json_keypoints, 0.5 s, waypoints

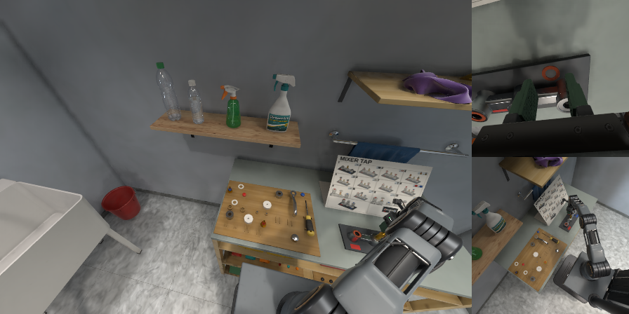R 476 -447 65, 0 1 -100, 0 -100 -1, 42. Base. Camera 21 184 808, 72 16 -68, 21 -98 0
{"arm": {"points": [476.1, -447.8, 185.4, 475.5, -416.0, 65.6, 475.6, -478.1, 65.2]}, "base": [0.0, 0.0, 0.000]}

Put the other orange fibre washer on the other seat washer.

{"arm": {"points": [476.3, -447.0, 146.0, 475.7, -415.3, 26.1, 475.8, -477.5, 25.8]}}
